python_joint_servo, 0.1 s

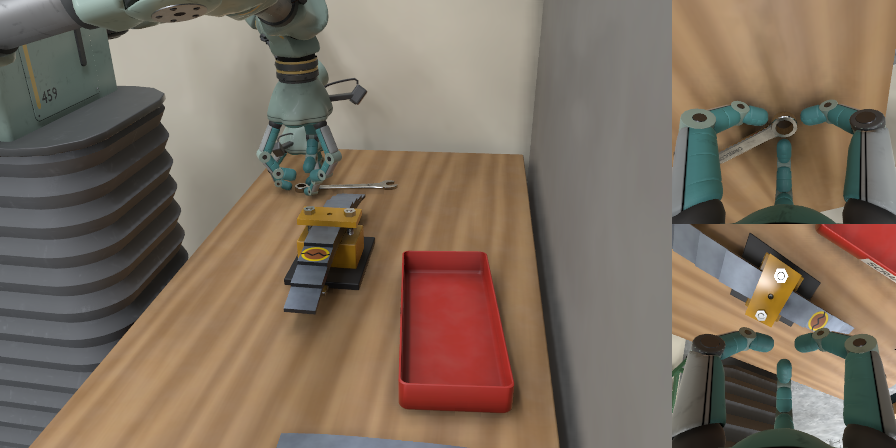R joints 106 5 -109 97 -101 84 -27, 443 49 1008, 1 0 -100, 1 -100 0, 27, tips 0 -21 133, 18 11 132, -18 11 132. L joints 91 71 -124 119 -124 74 -139, 336 383 841, -8 -2 -100, -98 -21 8, 40, tips 0 28 133, 24 -14 133, -24 -14 132. Torso joints 414. Base. Camera 698 -824 1368, -21 87 -44, 98 21 -4
right.servo_j([1.846, 0.079, -1.901, 1.692, -1.756, 1.470, -0.473])
right.gripper.move(0.027)
right.move_thumb(0.000, -0.021, 0.133)
right.move_index(0.018, 0.011, 0.132)
right.move_middle(-0.018, 0.011, 0.132)
left.servo_j([1.583, 1.242, -2.172, 2.068, -2.157, 1.291, -2.426])
left.gripper.move(0.040)
left.move_thumb(0.000, 0.028, 0.133)
left.move_index(0.024, -0.014, 0.133)
left.move_middle(-0.024, -0.014, 0.132)
torso.move(0.414)
base.move(0.000, 0.000, 0.000)

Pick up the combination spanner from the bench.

right.move_index(0.019, 0.011, 0.133)
right.move_middle(-0.019, 0.011, 0.133)
left.servo_j([1.573, 1.236, -2.172, 2.068, -2.162, 1.283, -2.414])
left.gripper.move(0.035)
left.move_thumb(0.000, 0.025, 0.131)
left.move_index(0.020, -0.012, 0.131)
left.move_middle(-0.020, -0.012, 0.130)
